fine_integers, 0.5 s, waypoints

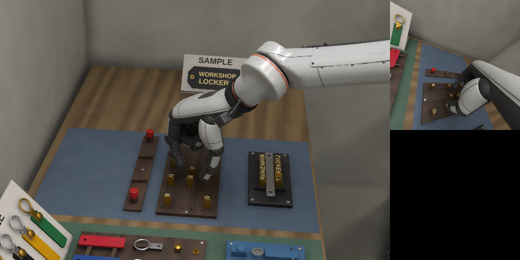R 646 -37 67, 6 -1 -100, 97 -24 6, 24, tips 22 35 177, 22 97 178, 9 61 105, -14 57 94, -30 55 84. Base. Camera 212 959 799, 34 -79 -51, -91 -41 3
64583,-3717,6720,24323,19130,581,2359,2160,3454,17679,2189,9741,17800,908,6143,10538,-1419,5673,9419,-3037,5529,8430,0,0,0

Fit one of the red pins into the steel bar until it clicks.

68323,158,6720,21804,22021,894,1854,2065,3582,17629,2101,9685,17763,918,6182,10590,-1420,5671,9338,-3002,5555,8511,11,1,0
